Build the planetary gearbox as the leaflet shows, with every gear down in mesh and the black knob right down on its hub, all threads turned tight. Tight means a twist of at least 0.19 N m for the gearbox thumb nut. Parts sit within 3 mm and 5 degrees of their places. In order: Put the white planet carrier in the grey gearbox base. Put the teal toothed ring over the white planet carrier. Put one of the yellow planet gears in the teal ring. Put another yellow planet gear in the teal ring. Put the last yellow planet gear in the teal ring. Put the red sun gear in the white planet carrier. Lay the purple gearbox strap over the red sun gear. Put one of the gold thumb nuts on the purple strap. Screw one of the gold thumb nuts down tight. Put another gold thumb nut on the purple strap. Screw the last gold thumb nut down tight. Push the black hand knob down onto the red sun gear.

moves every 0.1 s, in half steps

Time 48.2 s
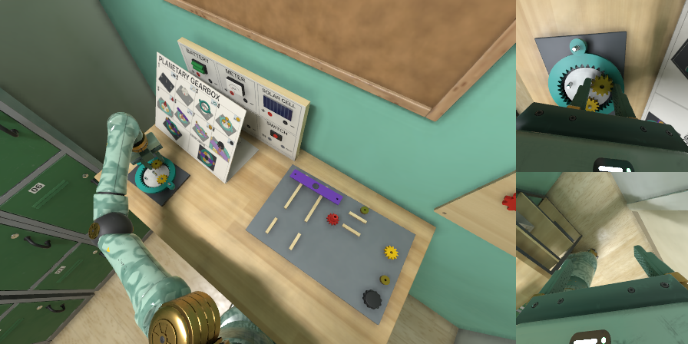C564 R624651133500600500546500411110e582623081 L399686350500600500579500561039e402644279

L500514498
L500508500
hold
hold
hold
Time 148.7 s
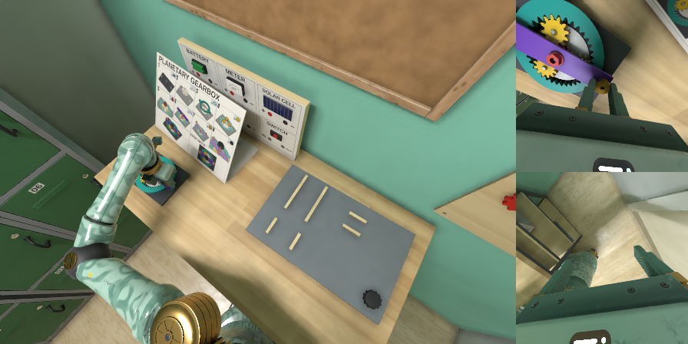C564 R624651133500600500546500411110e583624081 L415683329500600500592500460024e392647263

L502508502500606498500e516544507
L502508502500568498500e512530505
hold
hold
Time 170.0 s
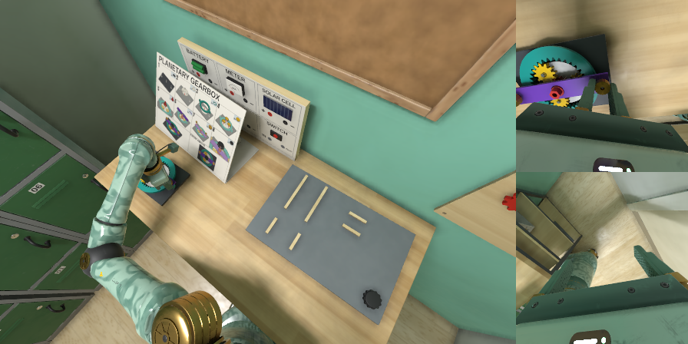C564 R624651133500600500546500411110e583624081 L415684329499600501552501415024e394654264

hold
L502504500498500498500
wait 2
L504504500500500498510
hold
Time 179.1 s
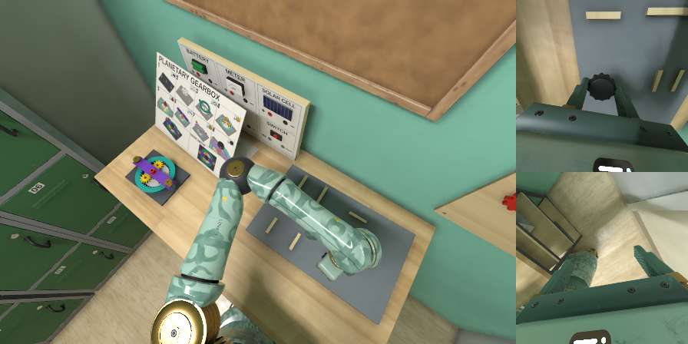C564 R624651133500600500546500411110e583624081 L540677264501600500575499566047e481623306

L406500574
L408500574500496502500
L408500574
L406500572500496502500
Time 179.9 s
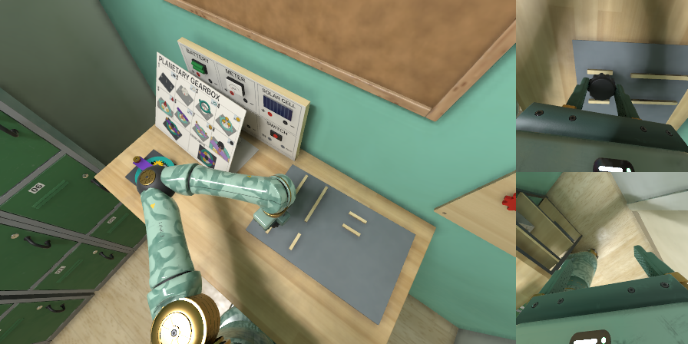C564 R624651133500600500546500411110e583624081 L502677294501600500572500569047e430629303

L397500560
L395500556500496502500
L393500555e416520439
L393500551500496502500
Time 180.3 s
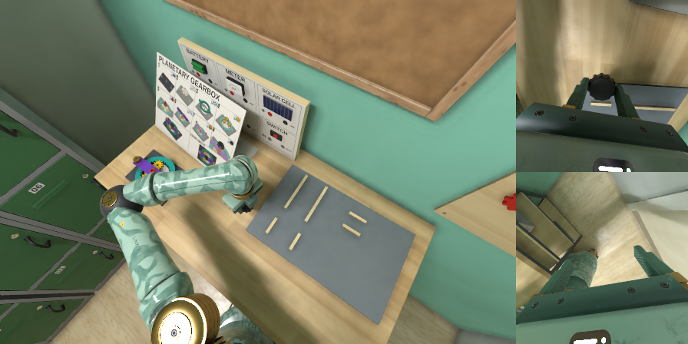C564 R624651133500600500546500411110e582624081 L481676306500600500570500571047e411632291

L391502547500496500500
L389502545500496502500
L388500543502496502500e452520439
L390500541502496502500e463524446
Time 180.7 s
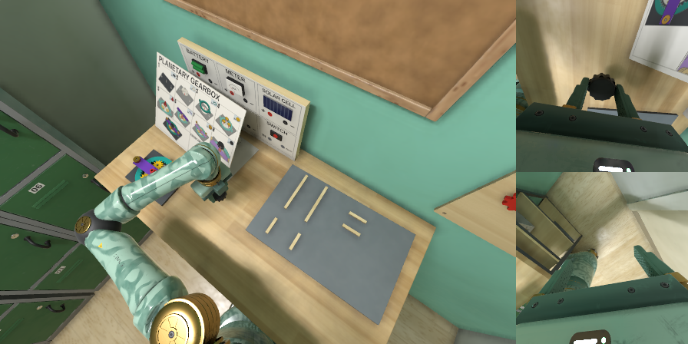C564 R624651133500600500546500411110e582624081 L459677315501600500569500573047e399635277

L388500541500496502500e471522454
L388500541500496502500e478516461
L388500539500496500500e482516465
L390500539500496500500e488516475
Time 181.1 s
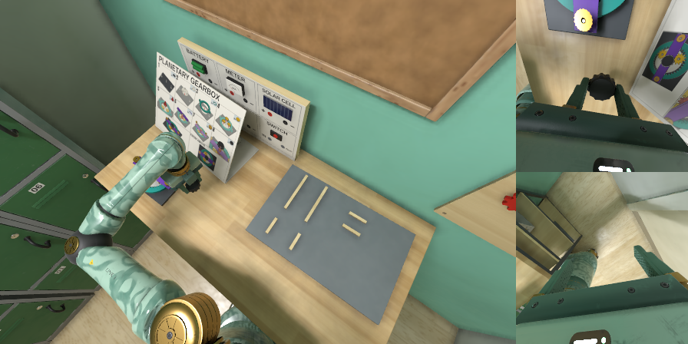C564 R624651133500600500546500411110e582624081 L436677324501600499567500575047e393640269

L390500539500496502500e495520484
L390500541502496502500e500516494
L390502541502496502500e500502500
L396506542
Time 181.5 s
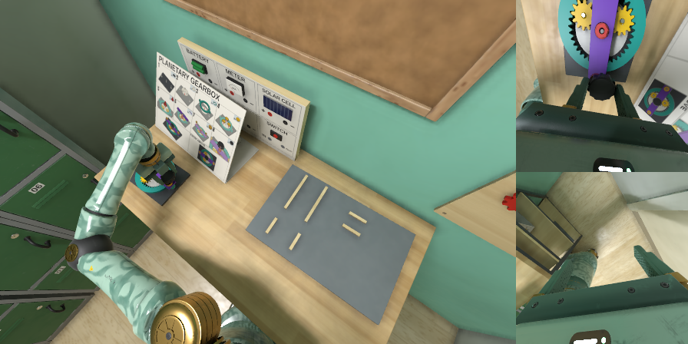C564 R624651133500600500546500411110e583624081 L414677333501600499564500576047e393642267

L406508544
L430508536
L455506523
L479502511
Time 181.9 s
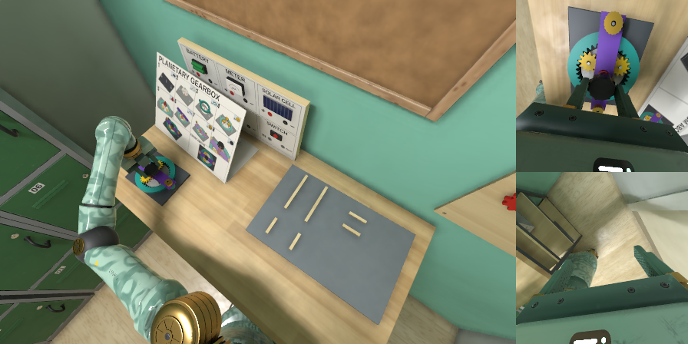C564 R624651133500600500546500411110e583624081 L399679340501600500564500577047e395644271

L492500504500498502500
hold
hold
L498504502500498500500
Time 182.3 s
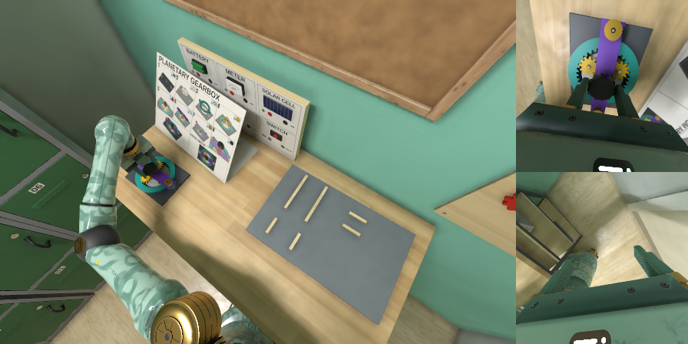C564 R624651133500600500546500411110e583624081 L398679341500600500563500577047e396644271

L498508504500496500500
L498512504
L498514500
hold
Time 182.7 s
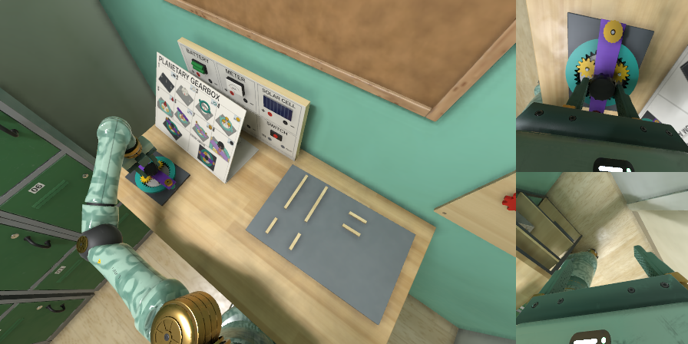C564 R624651133500600500546500411110e583624081 L398681342500600500562500578047e396645272

hold
hold
L500504498500494500500
L498504498500490500500
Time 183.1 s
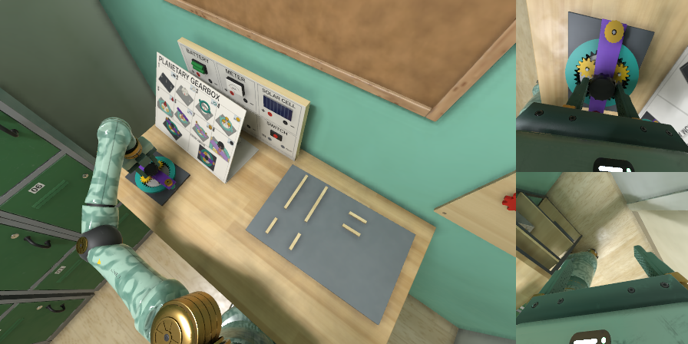C564 R624651133500600500546500411110e583624081 L398681342500600501560500580047e396645272

L498504498500482500500
L498504498498474500500e500500500
L498504500498468500500
L498504500498466500500
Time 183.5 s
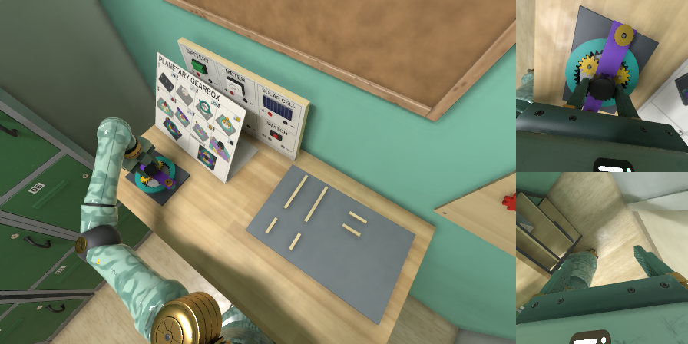C564 R624652133500600500546500411110e583624081 L398681342500600500544500590047e396644272

L498504498500464500500
L498504498500464500500
L498504500500466500500
L498504500500470502500
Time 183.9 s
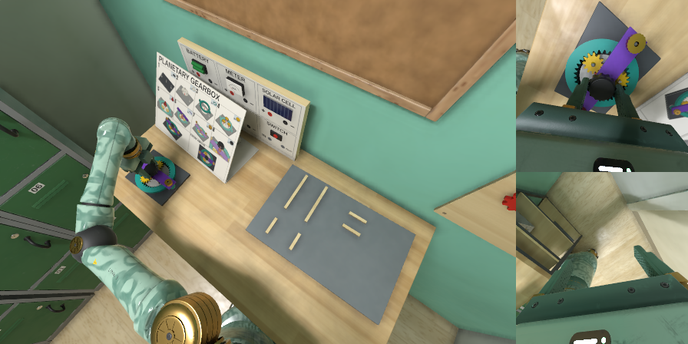C564 R624652133500600500546500411110e583624081 L398681342500600500521500598047e395641271

L498504500500478502500e500502502
L498502500500486500500
hold
hold
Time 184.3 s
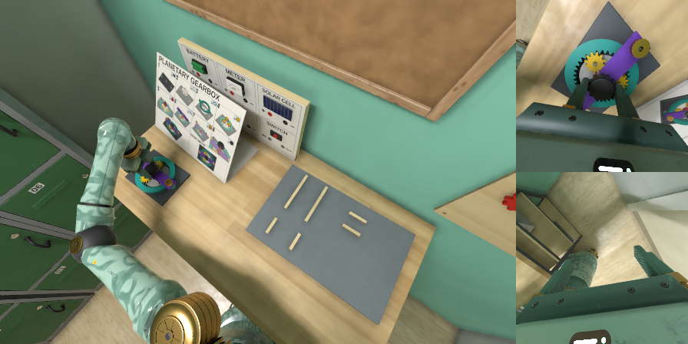C564 R624652133500600500546500411110e582624081 L398681342500600500513500599047e395642271

hold
L498504498500496500500
L498508498500494500500
L498510500500494500500
L500508500498494500500
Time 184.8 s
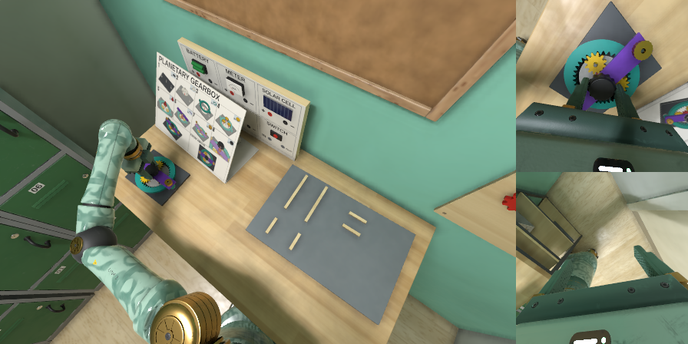C564 R624651133500600500546500411110e582624081 L398683342500600500509499600047e395642270

L500506500
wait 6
L500500500
hold
hold
L500500500500500500513
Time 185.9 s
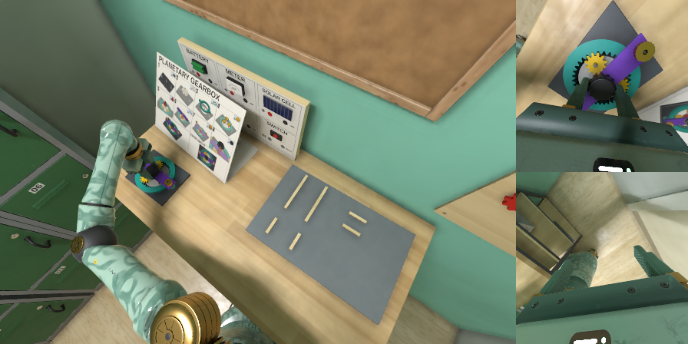C564 R624651133500600500546500411110e582624081 L398684342500600500508500600047e395642271

hold
hold
hold
L500488500
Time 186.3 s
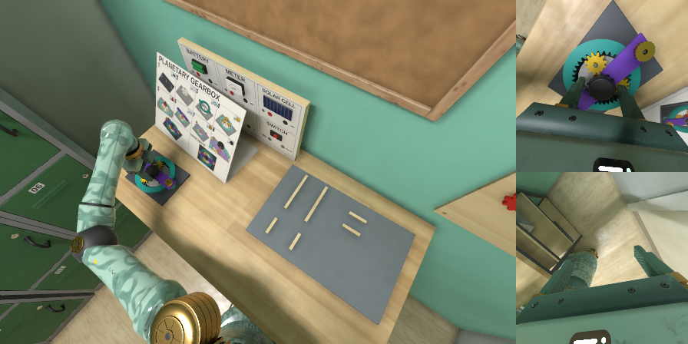C564 R624651133500600500546500411110e582624081 L398684342500600500508500600060e395642271

L500466500
L498442500502500500520
L494426498
L490424499e500456508
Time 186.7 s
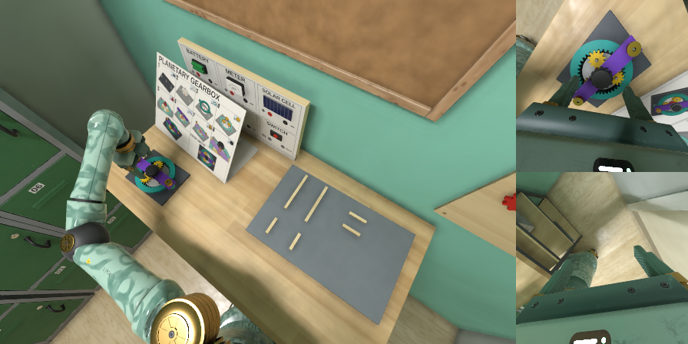C564 R624651133500600500546500411110e582624081 L397671341500600500508499600080e394635271

L490430501e505462512
L492444500
L494462500
L496480500
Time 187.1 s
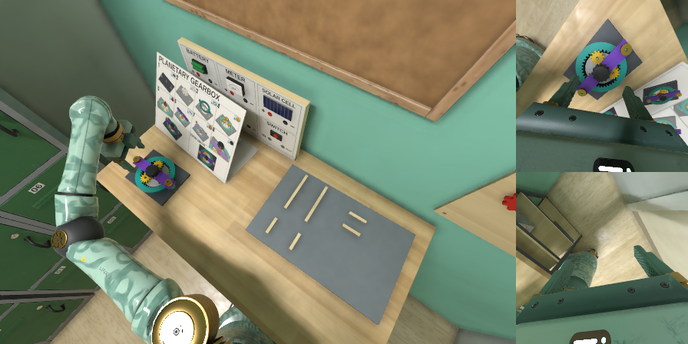C564 R624651133500600500546500411110e583624081 L396661342500600500508500600080e395628272

hold
hold
hold
hold
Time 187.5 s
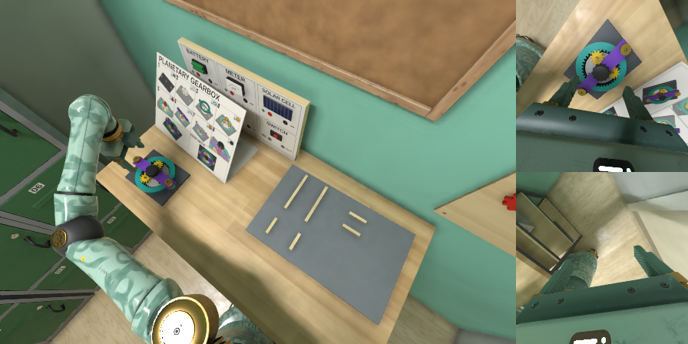C564 R624651133500600500546500411110e583624081 L396660342500600500508500600080e395628273

hold
hold
hold
hold
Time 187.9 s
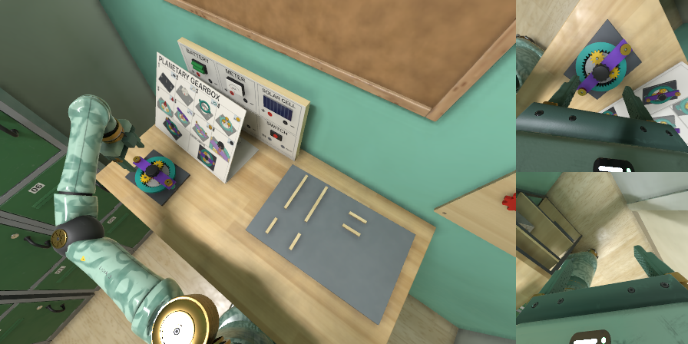C564 R624651133500600500546500411110e583624081 L396660342500600500508500600080e395628273

done
